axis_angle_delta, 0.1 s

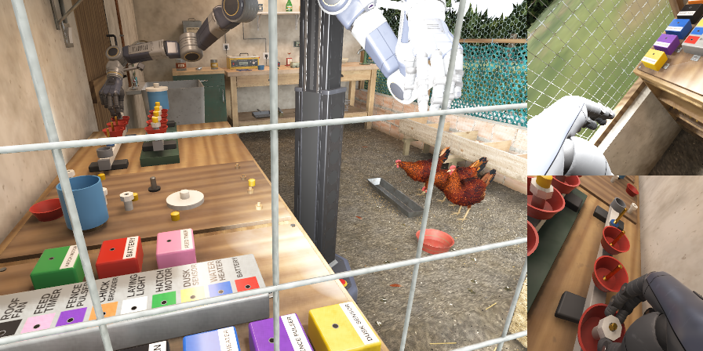R 433 -568 953, 0 0 -100, 69 73 0, 24, tips 16 27 124, 24 66 125, 6 66 125, -10 40 65, -21 39 59. L 322 550 1110, 0 0 -100, -77 -64 0, 96, tips 15 12 123, 21 -106 124, 4 -106 125, -13 -107 122, -28 -104 102. Base. Camera 953 811 1221, -64 -67 -38, -72 69 -2

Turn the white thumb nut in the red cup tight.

right position: -0.1 0.0 0.0; rotation: 0.00 0.01 -1.00 20.2; gripper: 0.8; thumb: 0.0 1.2 -0.3; index: -0.1 -0.5 -0.1; middle: 0.0 -0.4 -0.1; ring: 0.0 0.0 -0.3; little: 0.1 0.0 -0.3
left position: 0.0 0.0 0.0
base: 0.0 0.0 0.0
